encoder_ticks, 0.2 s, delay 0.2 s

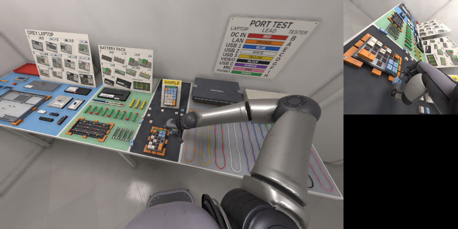R joints 113 47 44 121 -120 -26 43, 440 -52 46, -1 0 -100, 67 74 0, 6, tips 14 25 91, 16 50 92, 6 37 56, -8 35 50. Torso joints 746. Base. Head -8 52. Camera 125 -12 612, 61 -8 -79, -14 -99 0
3332,2584,2549,3430,682,1757,2542,6,14,25,91,16,50,92,6,37,56,-8,35,50,746,0,0,2048,1957,2640

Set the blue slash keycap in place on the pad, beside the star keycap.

3161,2421,2762,3443,489,1259,3195,0,14,28,90,16,46,90,6,37,56,-8,35,50,746,0,0,2048,1957,2640
